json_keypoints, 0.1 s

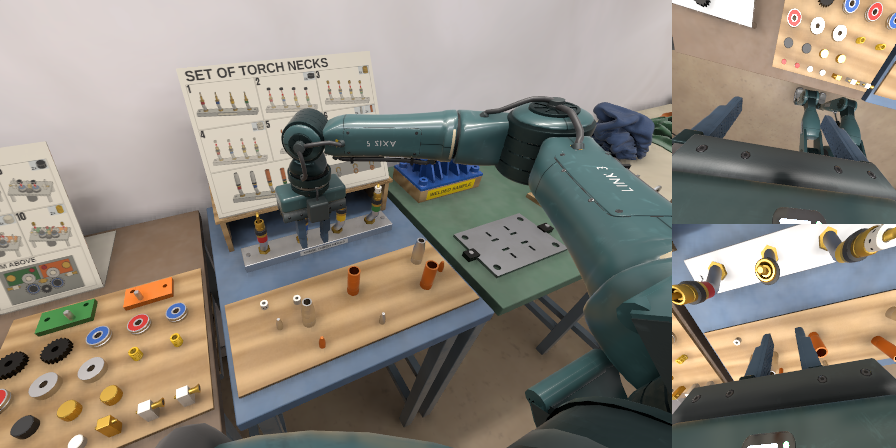R 502 -164 919, 1 0 -100, -3 -100 0, 31. L 314 364 1067, 0 0 -100, 0 -100 0, 110. Base. Head -24 41. Camera 107 -35 1314, 69 -31 -66, -41 -91 0
{"right": {"points": [501.0, -163.5, 1039.4, 502.4, -138.1, 919.3, 501.1, -189.5, 919.4]}, "left": {"points": [314.2, 363.5, 1187.0, 314.1, 298.5, 1067.0, 314.2, 428.5, 1067.0]}, "base": [0.0, 0.0, 0.000], "head": [-0.419, 0.714]}

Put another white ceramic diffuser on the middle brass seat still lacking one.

{"right": {"points": [475.9, -132.8, 1007.7, 476.7, -106.9, 887.8, 475.5, -158.3, 887.7]}, "left": {"points": [314.1, 363.7, 1186.9, 314.0, 298.7, 1066.9, 314.0, 428.7, 1066.9]}, "base": [-0.1, -0.1, 0.000]}
